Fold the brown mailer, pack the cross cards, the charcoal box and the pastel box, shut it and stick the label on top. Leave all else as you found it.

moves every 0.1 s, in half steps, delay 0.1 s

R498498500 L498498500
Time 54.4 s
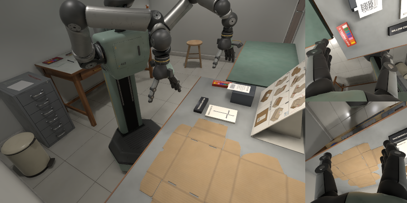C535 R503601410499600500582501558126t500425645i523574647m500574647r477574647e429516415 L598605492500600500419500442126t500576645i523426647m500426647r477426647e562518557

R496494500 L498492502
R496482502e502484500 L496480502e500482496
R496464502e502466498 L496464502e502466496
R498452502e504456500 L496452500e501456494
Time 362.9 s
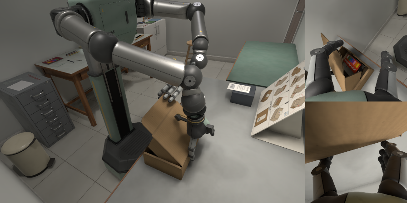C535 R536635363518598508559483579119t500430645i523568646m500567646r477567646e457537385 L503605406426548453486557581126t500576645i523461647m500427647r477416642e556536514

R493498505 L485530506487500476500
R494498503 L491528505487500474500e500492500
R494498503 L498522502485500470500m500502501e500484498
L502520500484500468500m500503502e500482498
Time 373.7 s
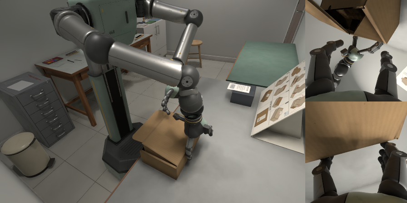C535 R534635364518598508562483576118t500431645i523567647m500567646r477567646e455537383 L519616396507532405590539520126t500576645i523461647m500430649r477416642e553544509

R492498501498504498500 L471500525526494523500e513486526
R492498501498504498500 L471500525526494523500e509480511
R492498499500504500500 L469500525527494525500e507474505
R494498501500504500500t500500499i500501499 L469502525527496525500e504478500
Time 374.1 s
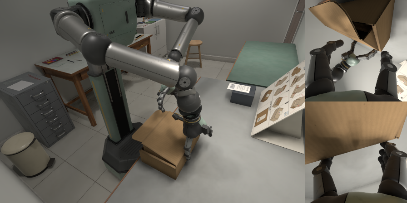C535 R533635363519598507565482574118t500431645i523566647m500567646r477567646e453537381 L513617401504549413581549532126t500576645i523461647m500430649r477416642e555542514

R496498502500504500500 L473502525528496523500e502478496
R496498502 L471502525527494525500e499480490
Ri500501500 L471502525527494525500e498478486
L471506523528494523500
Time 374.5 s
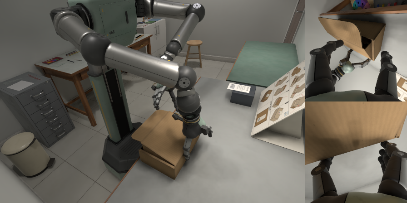C535 R532635363519598507566482573118t500432645i523567646m500567646r477567646e452537381 L506618406497565424569556545126t500576645i523461647m500430649r477416642e556538514

Rt500499500 L469514525526496521500
L465522526526496521500
L467530526526496517500
L471536521522498515500
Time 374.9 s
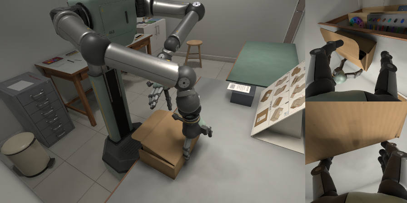C535 R532635363519598507566482573118t500431645i523568646m500567646r477567646e452537381 L499622412488577438558557559126t500576645i523461647m500430649r477416642e555536510

L485540510513498508500
L500538502506498503500
L511530495504500502500
L517522490506500505500e495506491
